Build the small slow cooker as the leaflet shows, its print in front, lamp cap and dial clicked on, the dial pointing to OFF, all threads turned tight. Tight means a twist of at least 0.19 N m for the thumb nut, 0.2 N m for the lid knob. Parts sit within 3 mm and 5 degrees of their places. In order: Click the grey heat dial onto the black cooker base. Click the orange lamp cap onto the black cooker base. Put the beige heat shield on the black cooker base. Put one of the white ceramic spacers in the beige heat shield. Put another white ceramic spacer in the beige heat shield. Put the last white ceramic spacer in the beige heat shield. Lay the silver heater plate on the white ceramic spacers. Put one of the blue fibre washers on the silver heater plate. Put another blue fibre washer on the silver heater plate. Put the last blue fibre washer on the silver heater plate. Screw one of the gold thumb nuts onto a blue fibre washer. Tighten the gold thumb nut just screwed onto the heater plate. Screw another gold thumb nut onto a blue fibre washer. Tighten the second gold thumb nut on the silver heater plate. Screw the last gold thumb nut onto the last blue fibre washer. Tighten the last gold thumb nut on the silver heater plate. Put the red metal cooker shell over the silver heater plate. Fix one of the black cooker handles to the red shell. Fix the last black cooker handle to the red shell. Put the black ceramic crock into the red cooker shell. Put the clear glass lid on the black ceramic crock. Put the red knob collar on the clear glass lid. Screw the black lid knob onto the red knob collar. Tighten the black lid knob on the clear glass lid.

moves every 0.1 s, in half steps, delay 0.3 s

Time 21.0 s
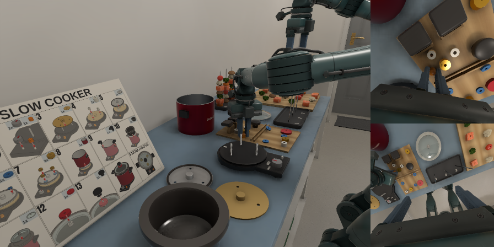C523 R600535472500600500570500571110e664491509 L550600445501600500599499514015e553529371

L525448436500498500500
L536466412
L543488401499498498500
L544498395499498498500e527488399
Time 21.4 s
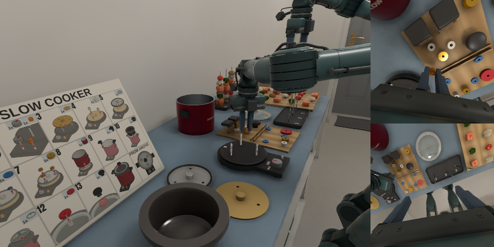C523 R600535472500600500570500571110e664491509 L553589436500600500599500515015e553525363

L544500395e536488398
L543502398499498498500e543490401
L540504404499496498500
L531510430
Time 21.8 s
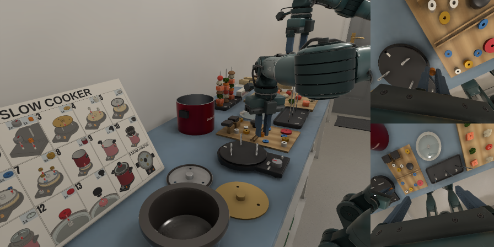C523 R600535472500600500570500571110e664490509 L561588416500600500599500516015e558523341

L521516455
L509514480
hold
L499500498
